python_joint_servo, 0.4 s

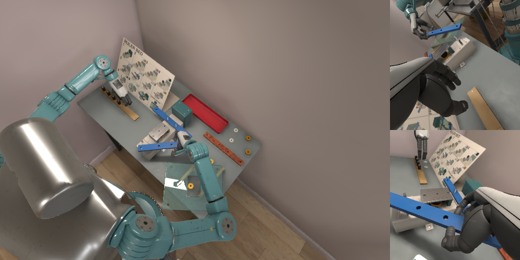R joints 45 47 -49 114 67 -60 26, 439 -117 151, -22 33 -92, 84 53 -1, 16, tips 18 25 108, 19 66 109, 6 45 62. L joints 58 32 -35 63 85 -98 -84, 519 254 135, 0 0 -100, 20 98 0, 34, tips 15 -22 124, 24 -72 125, 6 -72 125. Torso joints 344. Base. Camera 111 -334 1120, 41 16 -90, 49 -87 7
right.servo_j([0.782, 0.824, -0.855, 1.984, 1.173, -1.044, 0.448])
right.gripper.move(0.016)
right.move_thumb(0.018, 0.025, 0.108)
right.move_index(0.019, 0.066, 0.109)
right.move_middle(0.006, 0.045, 0.062)
left.servo_j([1.015, 0.562, -0.619, 1.098, 1.480, -1.715, -1.466])
left.gripper.move(0.034)
left.move_thumb(0.015, -0.022, 0.124)
left.move_index(0.024, -0.072, 0.125)
left.move_middle(0.006, -0.072, 0.125)
torso.move(0.344)
base.move(0.000, 0.000, 0.000)

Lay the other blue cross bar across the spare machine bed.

right.servo_j([0.631, 0.760, -0.843, 2.182, 0.764, -1.085, 0.970])
right.gripper.move(0.001)
right.move_thumb(0.020, 0.047, 0.096)
right.move_index(0.022, 0.044, 0.095)
right.move_middle(0.006, 0.045, 0.063)
left.servo_j([1.014, 0.562, -0.619, 1.100, 1.480, -1.715, -1.465])
left.gripper.move(0.035)
